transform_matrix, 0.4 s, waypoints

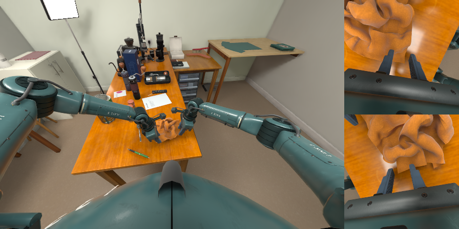R 519 -50 788, 0 30 -95, 100 5 1, 36. L 466 76 788, 8 -29 -95, -97 -24 0, 36. Base. Head 0 46. Camera 110 0 1343, 70 0 -72, 0 -100 0
right matrix: -0.050 0.999 -0.004 0.519 0.953 0.048 0.298 -0.050 0.298 0.011 -0.954 0.788; gripper: 0.036
left matrix: 0.232 -0.970 0.075 0.466 -0.925 -0.244 -0.292 0.076 0.302 -0.002 -0.953 0.788; gripper: 0.036
base: 0.000 0.000 0.000
head: -0.002 0.798

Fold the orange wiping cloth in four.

right matrix: -0.048 0.999 -0.001 0.520 0.953 0.046 0.298 -0.050 0.298 0.014 -0.954 0.760
left matrix: 0.231 -0.970 0.076 0.467 -0.925 -0.243 -0.293 0.076 0.303 -0.003 -0.953 0.761
